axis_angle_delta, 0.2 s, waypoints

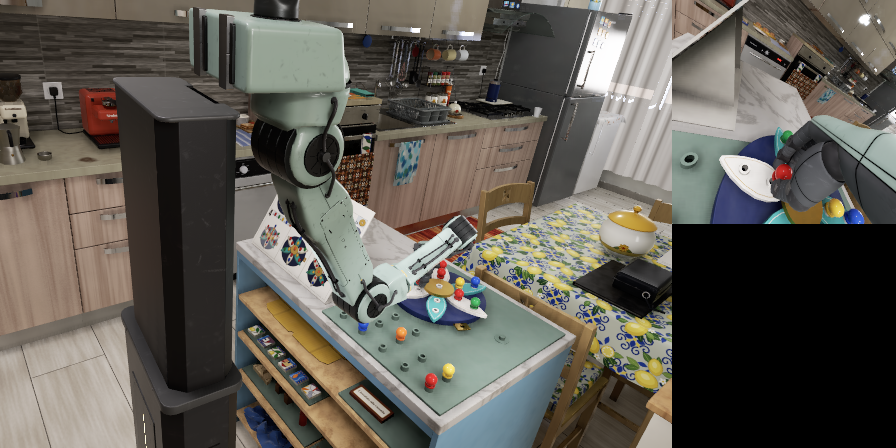R 657 192 80, 1 5 -100, 46 88 5, 12, tips 20 38 148, 31 69 150, 9 70 150, -13 52 67. Base. Camera -307 -632 812, 55 72 -43, 82 -56 11

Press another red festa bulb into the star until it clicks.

position: 0.1 0.0 -0.5; rotation: -0.26 -0.97 0.01 0.5; gripper: 0.1; thumb: 0.2 1.4 -0.3; index: -0.2 -0.8 -0.2; middle: 0.0 -0.7 -0.3; ring: 0.0 -0.1 0.0
base: 0.0 0.0 0.0
